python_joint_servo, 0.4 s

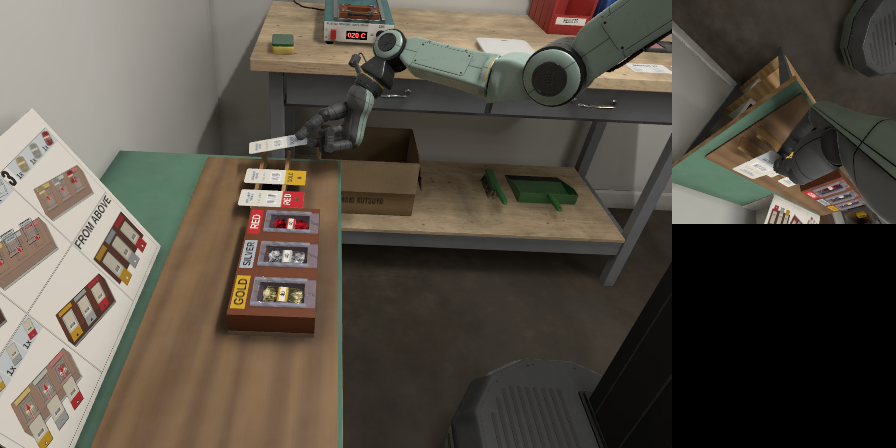R joints 37 31 57 41 -78 123, 718 -262 87, 90 38 -22, -30 16 -94, 0, tips 19 47 148, 22 62 150, 8 53 81, -13 50 72. Torso joints 743. Base. Camera 635 721 613, 0 -80 -61, -100 -4 5
arm.servo_j([0.651, 0.541, 0.992, 0.720, -1.359, 2.147])
arm.gripper.move(0.000)
arm.move_thumb(0.019, 0.047, 0.148)
arm.move_index(0.022, 0.062, 0.150)
arm.move_middle(0.008, 0.053, 0.081)
arm.move_ring(-0.013, 0.050, 0.072)
torso.move(0.743)
base.move(0.000, 0.000, 0.000)

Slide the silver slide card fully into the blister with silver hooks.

arm.servo_j([0.652, 0.548, 0.947, 0.727, -1.330, 2.121])
arm.move_thumb(0.021, 0.049, 0.147)
arm.move_index(0.023, 0.058, 0.149)
arm.move_middle(0.008, 0.052, 0.081)
arm.move_ring(-0.013, 0.049, 0.072)
torso.move(0.754)
